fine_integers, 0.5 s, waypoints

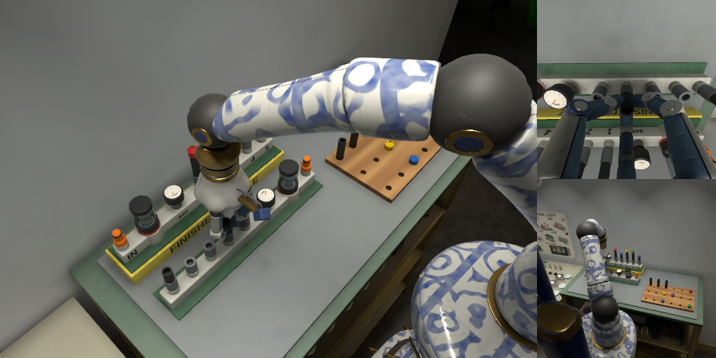R 512 286 103, 1 1 -100, 41 91 2, 10, tips 0 -13 145, 11 8 145, -12 7 145. Base. Camera 123 524 770, 48 -42 -77, -66 -75 -1
51178,28606,10302,6643,30578,206,1025,0,-1253,14492,1106,771,14488,-1166,653,14489,0,0,0

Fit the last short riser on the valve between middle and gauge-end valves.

51192,28631,10576,6655,30647,100,1188,0,-1372,14498,1175,866,14527,-1289,667,14523,4,2,-1
